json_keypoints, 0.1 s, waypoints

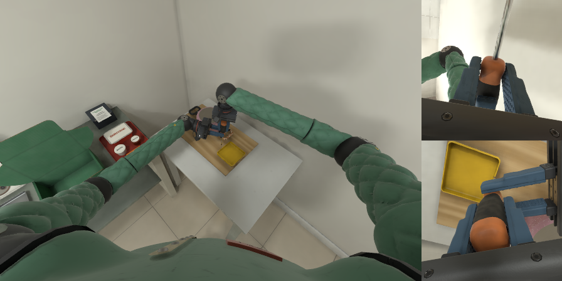R 711 -11 983, -5 0 -100, 17 98 -1, 29. L 711 -8 949, -18 -98 -6, 98 -18 0, 26. Base. Head 5 53. Camera 139 7 1660, 59 5 -81, 8 -100 0
{"right": {"points": [716.7, -10.3, 1103.2, 706.8, -34.8, 983.6, 715.2, 13.5, 983.1]}, "left": {"points": [732.3, 110.1, 955.8, 733.7, -11.9, 948.8, 688.3, -3.7, 948.8]}, "base": [0.0, 0.0, 0.000], "head": [0.082, 0.934]}

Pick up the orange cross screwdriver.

{"right": {"points": [716.3, -11.1, 1103.4, 709.2, -21.5, 983.7, 712.7, -1.5, 983.5]}, "left": {"points": [732.8, 111.0, 955.6, 721.7, -8.7, 948.6, 701.9, -5.1, 948.5]}, "base": [0.1, 0.1, 0.001], "head": [0.080, 0.932]}
